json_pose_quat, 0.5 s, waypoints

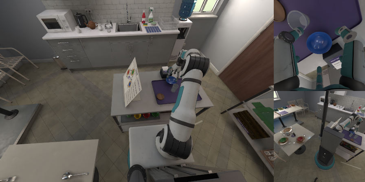R 692 -278 251, 4 0 -100, 100 0 4, 139, tips 0 -77 147, 74 -24 147, 45 63 146, -46 62 147, -73 -24 146. Base. Head -5 54. Camera 17 179 947, 58 -5 -81, -9 -100 0
{"arm": {"position": [0.692, -0.278, 0.251], "rotation": [0.015, 0.705, 0.709, 0.016], "gripper": 0.139, "thumb": [0.000, -0.077, 0.147], "index": [0.074, -0.024, 0.147], "middle": [0.045, 0.063, 0.146], "ring": [-0.046, 0.062, 0.147], "little": [-0.073, -0.024, 0.146]}, "base": [0.000, 0.000, 0.000], "head": [-0.087, 0.943]}

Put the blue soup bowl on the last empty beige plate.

{"arm": {"position": [0.710, -0.288, 0.251], "rotation": [0.019, 0.705, 0.709, 0.017], "thumb": [0.000, -0.078, 0.146], "index": [0.074, -0.024, 0.146], "middle": [0.046, 0.063, 0.146], "ring": [-0.046, 0.063, 0.147]}}
